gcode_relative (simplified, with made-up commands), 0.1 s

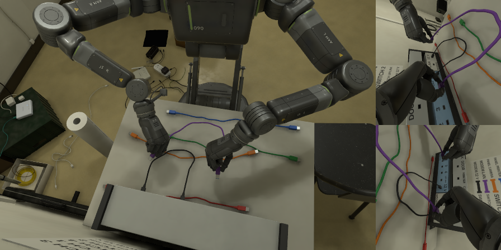R 527 -135 901, 50 -26 -83, 51 86 4, 2, tips 15 34 124, 16 59 125, 6 45 63, -10 43 56, -22 42 51. L 554 84 907, 56 5 -83, -10 100 -1, 4, tips 15 -32 124, 17 -57 125, 7 -45 63, -10 -42 56, -22 -41 51. Camera 756 89 1653, -41 -15 -90, -17 98 -9

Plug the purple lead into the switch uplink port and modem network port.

T1 G91 G1 X13.1 Y6.4 Z-2.9 A-1.4 B-1.7 C5.1 S0.0
T2 G91 G1 X12.9 Y-9.5 Z-7.0 A0.4 B-2.1 C-1.8 S0.0
